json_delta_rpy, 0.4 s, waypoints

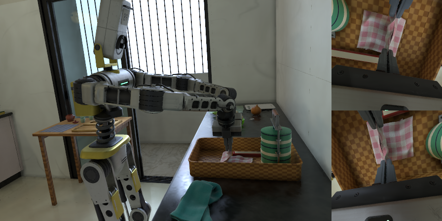R 573 -62 97, 2 27 -96, 100 -4 1, 2. L 576 30 97, 1 -27 -96, -100 4 -3, 3. Base. Camera 622 -1100 495, -27 94 -21, 96 26 -9

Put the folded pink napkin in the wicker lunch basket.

{"right": {"position": {"x": 35.0, "y": -0.6, "z": -37.7}, "rotation": {"roll": -0.4, "pitch": -6.7, "yaw": 1.1}, "grip": 0.00}, "left": {"position": {"x": 32.3, "y": 0.4, "z": -36.8}, "rotation": {"roll": -0.4, "pitch": -9.7, "yaw": 1.4}, "grip": 0.01}, "base": {"forward": 0.1, "left": 0.0, "turn_left": 0.1}}
